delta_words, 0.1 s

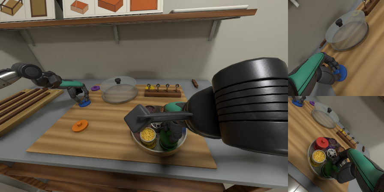R 69 254 168, 0 100 0, -7 0 100, 19, tips 16 31 124, 24 65 125, 6 64 125, -10 42 57, -22 41 51. L -330 295 395, 0 100 1, -43 1 -90, 10, tips 15 -35 125, 24 -60 126, 6 -60 125, -10 -40 66, -22 -39 60. Base. Camera 328, -2 58 82, 100 4 0

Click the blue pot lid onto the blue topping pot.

R down 1 away 1 open 8t500495500i500503500m500503500r500499506l501499504 L left 1 down 2 tipaway 0 close 10t501493497i499503498m500502498r500500499l501499499 B500500500
